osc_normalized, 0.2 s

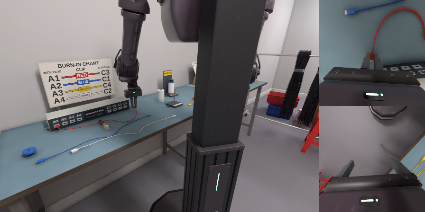R 348 -423 895, 0 0 -100, 42 91 0, 110. L 506 251 825, 0 0 -100, -28 96 0, 11. Base. Camera -533 278 1230, 91 -18 -37, -20 -98 -1

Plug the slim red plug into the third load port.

[-0.001, 0.002, 0.001, 0.000, 0.000, 0.000, -1.00, -0.024, 0.218, -0.025, -0.003, 0.001, 0.232, 0.99, 0.000, 0.000, 0.000]
